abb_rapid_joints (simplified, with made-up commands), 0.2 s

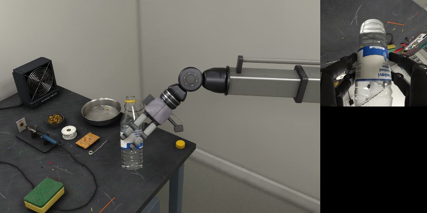R joints -74 172 169 28 -48 -90, 242 972 125, -15 74 -65, -85 24 47, 51, tips 19 -34 146, 18 32 146, -18 28 145, -18 -30 146. Torso joints 815. Camera -490 1025 745, 81 -15 -57, -19 -98 0
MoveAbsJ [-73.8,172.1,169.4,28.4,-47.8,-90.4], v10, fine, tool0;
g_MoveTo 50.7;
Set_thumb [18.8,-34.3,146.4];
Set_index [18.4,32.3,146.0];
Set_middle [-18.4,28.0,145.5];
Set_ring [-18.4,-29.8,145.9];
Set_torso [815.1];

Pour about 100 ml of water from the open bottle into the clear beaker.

MoveAbsJ [-71.8,176.2,173.5,31.6,-50.6,-84.4], v150, fine, tool0;
g_MoveTo 36.1;
Set_thumb [18.5,-19.6,143.3];
Set_index [18.4,11.7,141.2];
Set_middle [-18.4,9.4,140.5];
Set_ring [-18.4,-9.8,140.1];
